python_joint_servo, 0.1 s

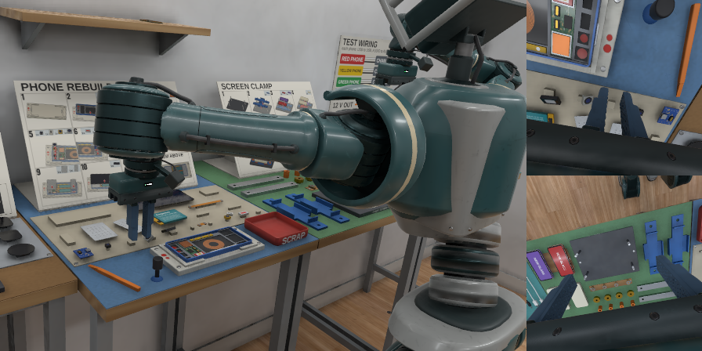R joints 126 68 -91 124 -60 108 -119, 312 -272 271, 0 0 -100, 0 100 0, 110. L joints 108 71 -121 108 -89 75 -144, 413 362 40, 0 0 -100, 0 100 0, 18. Torso joints 365. Base. Camera -346 793 460, 68 -67 -31, -67 -73 11
right.servo_j([2.193, 1.190, -1.591, 2.165, -1.048, 1.890, -2.083])
right.gripper.move(0.110)
left.servo_j([1.883, 1.231, -2.105, 1.891, -1.548, 1.315, -2.510])
left.gripper.move(0.018)
torso.move(0.365)
base.move(0.000, 0.000, 0.000)

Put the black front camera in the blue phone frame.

left.servo_j([1.859, 1.226, -2.091, 1.744, -1.523, 1.314, -2.652])
